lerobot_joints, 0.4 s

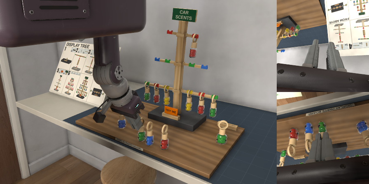R joints -48 64 52 73 39 -37 12, 345 5 84, 50 0 -87, 1 100 0, 4. L joints 40 42 12 106 -104 -29 41, 453 380 329, 44 -24 -87, 48 88 0, 21. Torso joints 981. Base. Camera -196 -438 432, 74 59 -32, 62 -78 -1
{"right_j1.pos": -48.3, "right_j2.pos": 64.5, "right_j3.pos": 52.2, "right_j4.pos": 72.8, "right_j5.pos": 38.5, "right_j6.pos": -37.0, "right_j7.pos": 12.2, "right_grip.pos": 5, "left_j1.pos": 39.5, "left_j2.pos": 42.2, "left_j3.pos": 12.3, "left_j4.pos": 105.6, "left_j5.pos": -104.1, "left_j6.pos": -28.6, "left_j7.pos": 40.7, "left_grip.pos": 23, "t1.pos": 981.2, "forward.pos": 0.0, "left.pos": 0.0, "turn_left.pos": 0.0}

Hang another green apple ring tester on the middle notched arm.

{"right_j1.pos": -46.8, "right_j2.pos": 59.1, "right_j3.pos": 50.8, "right_j4.pos": 76.8, "right_j5.pos": 39.8, "right_j6.pos": -34.9, "right_j7.pos": 8.9, "right_grip.pos": 0, "left_j1.pos": 39.5, "left_j2.pos": 42.2, "left_j3.pos": 12.3, "left_j4.pos": 105.6, "left_j5.pos": -104.1, "left_j6.pos": -28.6, "left_j7.pos": 40.8, "left_grip.pos": 23, "t1.pos": 981.3, "forward.pos": -0.1, "left.pos": 0.1, "turn_left.pos": 0.0}
